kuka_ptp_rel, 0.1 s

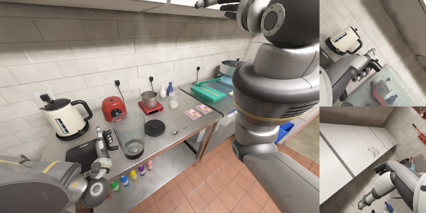R joints 63 1 -21 130 3 -90 98, 506 -18 610, 62 78 1, 76 -61 25, 81, tips 13 -10 103, 18 89 104, 3 90 105, -11 90 102, -24 88 86. L joints 37 71 -98 136 -63 -104 -155, 387 280 198, 95 -27 15, -27 -96 -5, 0, tips 54 -81 67, 19 -42 64, 4 -40 60, -10 -37 56, -25 -44 66. Torso joints 335. Camera 134 21 554, 79 19 -59, 24 -97 0

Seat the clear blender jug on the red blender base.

R: PTP_REL {A1 -0.11, A2 0.00, A3 -0.06, A4 0.18, A5 -0.07, A6 -0.07, A7 0.03}
L: PTP_REL {A1 1.53, A2 1.62, A3 1.99, A4 0.79, A5 2.99, A6 0.65, A7 -0.49}
L: SET_middle({middle_x 0.0, middle_y 1.1, middle_z 0.1})
